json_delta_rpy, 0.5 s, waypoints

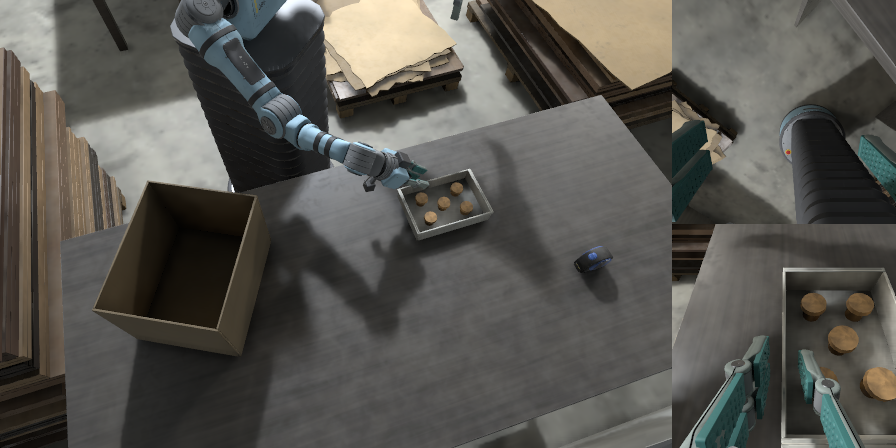R 635 -209 65, 51 52 -69, 71 -71 0, 26. L 553 212 264, 0 0 -100, 0 -100 0, 120. Camera 762 -887 1068, -23 41 -88, 89 46 -2

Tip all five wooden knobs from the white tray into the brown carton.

{"right": {"position": {"x": 19.1, "y": 19.7, "z": -28.5}, "rotation": {"roll": -0.2, "pitch": -0.1, "yaw": -0.3}}, "left": {"position": {"x": -0.2, "y": 0.0, "z": -0.4}}}
